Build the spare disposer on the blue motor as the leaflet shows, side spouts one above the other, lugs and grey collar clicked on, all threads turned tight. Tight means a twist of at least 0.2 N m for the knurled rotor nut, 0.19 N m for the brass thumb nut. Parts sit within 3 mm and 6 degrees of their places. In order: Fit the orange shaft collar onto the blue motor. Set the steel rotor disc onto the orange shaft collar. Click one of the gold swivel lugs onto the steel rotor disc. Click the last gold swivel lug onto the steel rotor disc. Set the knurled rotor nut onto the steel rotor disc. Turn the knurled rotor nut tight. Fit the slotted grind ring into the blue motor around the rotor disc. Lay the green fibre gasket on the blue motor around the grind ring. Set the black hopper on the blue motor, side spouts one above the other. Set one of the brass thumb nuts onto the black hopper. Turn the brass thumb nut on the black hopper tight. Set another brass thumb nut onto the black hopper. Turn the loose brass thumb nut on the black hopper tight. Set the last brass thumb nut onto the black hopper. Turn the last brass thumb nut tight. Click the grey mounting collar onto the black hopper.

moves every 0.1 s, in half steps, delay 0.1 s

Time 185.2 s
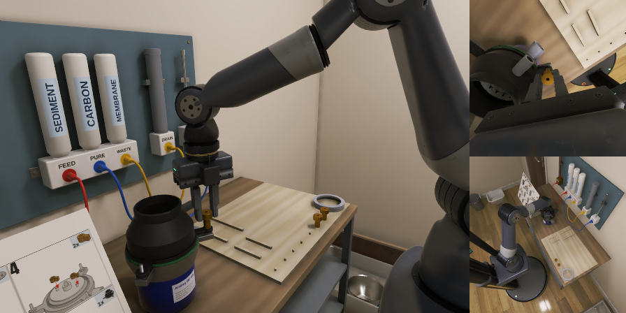C517 R483576384500600500597500526024e556477366

R503498499500618500500
R503498499499618502500
R503498499499618502500
R503498499499618502500
R503498499501618503500
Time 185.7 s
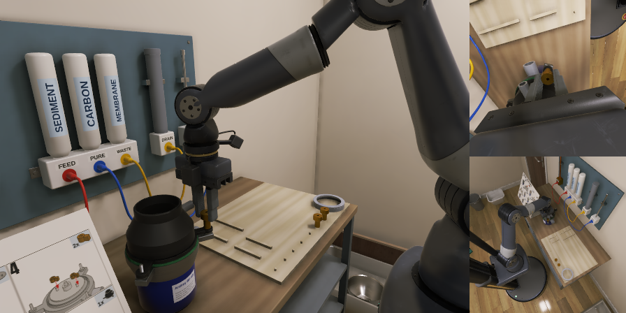C517 R483576384501600501566500425024e555477366

R503498499501618503500
R503498499501616503500
R503498499501618503500
R503498499501618503500
R503498499501618503500
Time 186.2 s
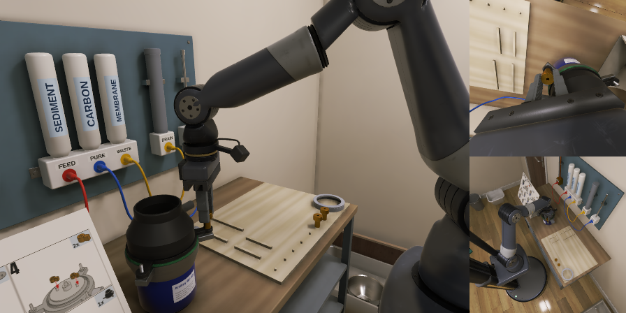C517 R483576384501600500461500408024e555477366

R503498499501618503500
R503498499501618503500
R503498499502618501500
R503498499500616500500
R503498499499618502500
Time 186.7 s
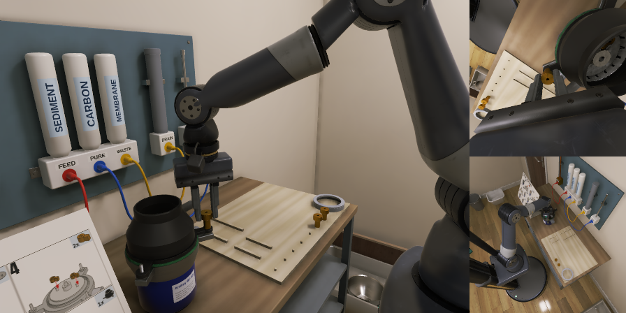C517 R483576384501600500400501494024e555477366

R503498499499618502500
R503498499499616502500
R503498499499618502500
R503498499501618503500
R503498499501618503500
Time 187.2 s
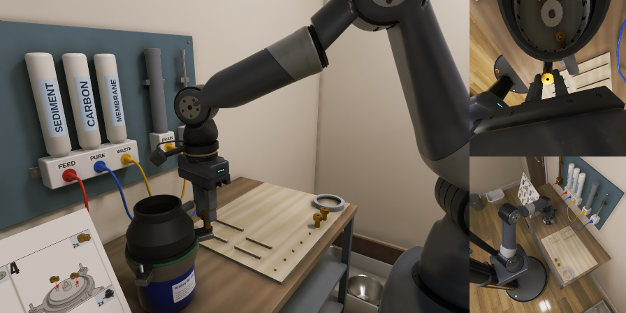C517 R483576384501600500451501587024e555477366

R503498499501608503500
R503498499501568503500
R503498499501524503500
hold
R503498499500500500500
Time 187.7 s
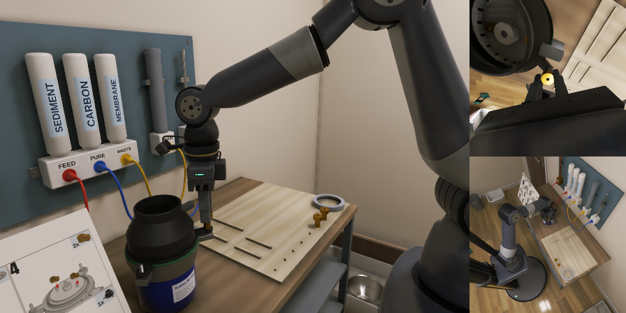C517 R483576384500600500501500600024e555477366

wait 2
R503498499500450500510
R503498499500400500500
R503498499501386498500
R502498501501384498500
R502500501500382500500
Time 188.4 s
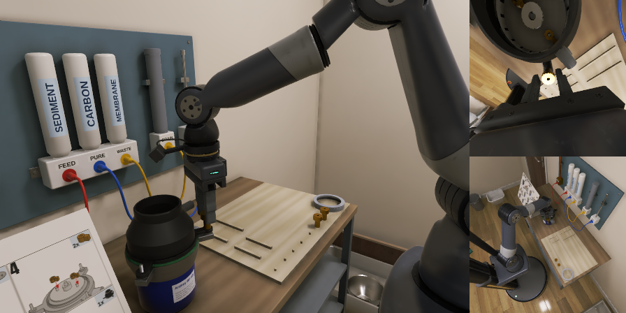C517 R483576384500600500437500577034e555477366

R502500501500384500500
R502498501500384500500
R502498501501384498500
R504498502501382498500
R502500501498382499500
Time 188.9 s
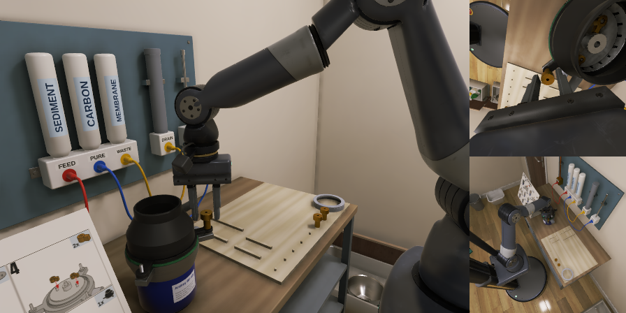C517 R483576384500600501403501478034e555477366

R502498501498384499500
R502498501501384498500
R502498501500384500500
R502500501500382500500
R504500502500382500500
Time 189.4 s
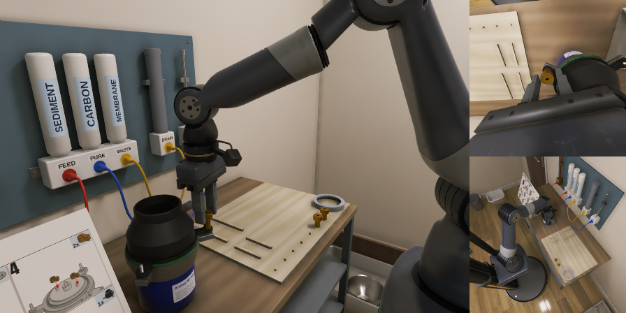C517 R483576384500600500476500403034e555477366

R502498501501382498500
R502498501501382498500
R503498499500384500500
R503498499500384500500
R502498501500384500500
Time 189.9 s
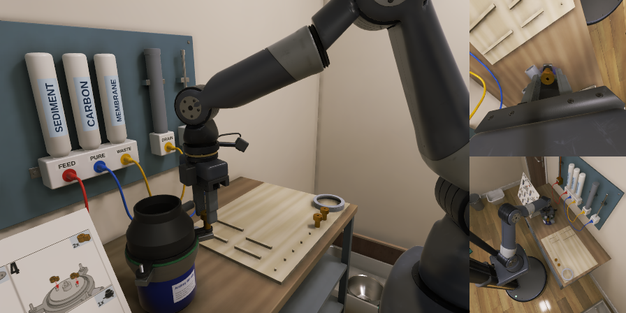C517 R483576384500600501569500428034e555477366

R502500501500384500500
R502500501501392498500
R502498501500432500500
R502498501500476500500
hold
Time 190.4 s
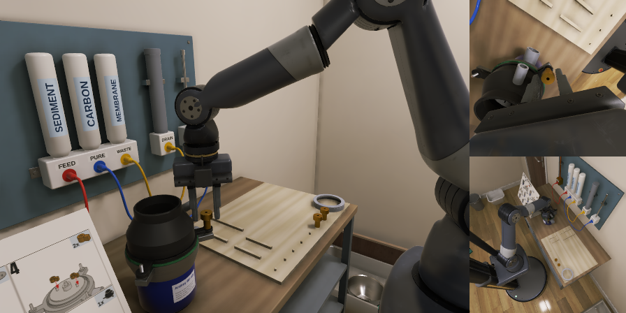C517 R483576384499600500599501515034e555477366

hold
R502498501500544500466
R502498501499588502500
R502500501499604502500
R502500501499604502500
